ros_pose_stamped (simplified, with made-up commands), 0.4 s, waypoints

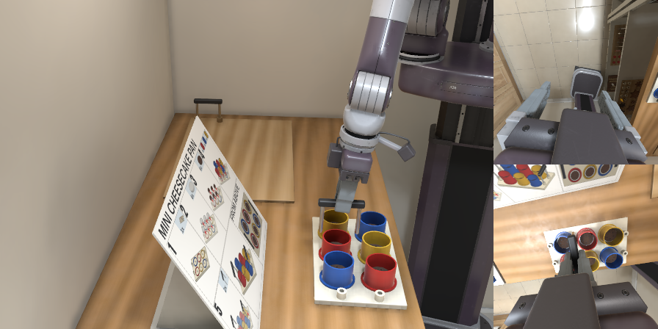R 511 -268 1021, 3 -12 -99, -97 -25 0, 13. L 442 212 1093, 0 0 -100, 0 -100 0, 94. Base. Camera 1437 -150 1594, -84 -28 -47, -32 95 0
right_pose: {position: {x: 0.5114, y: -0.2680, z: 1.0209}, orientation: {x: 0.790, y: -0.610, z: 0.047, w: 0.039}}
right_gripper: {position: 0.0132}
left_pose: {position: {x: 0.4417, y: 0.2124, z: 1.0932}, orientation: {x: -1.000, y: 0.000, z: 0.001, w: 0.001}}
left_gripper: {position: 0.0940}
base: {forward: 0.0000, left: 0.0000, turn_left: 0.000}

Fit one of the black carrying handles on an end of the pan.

right_pose: {position: {x: 0.5831, y: -0.2116, z: 1.0038}, orientation: {x: 0.791, y: -0.609, z: 0.048, w: 0.035}}
right_gripper: {position: 0.0085}
left_pose: {position: {x: 0.4418, y: 0.2126, z: 1.0930}, orientation: {x: -1.000, y: 0.000, z: 0.001, w: 0.000}}
base: {forward: -0.0001, left: 0.0001, turn_left: 0.000}
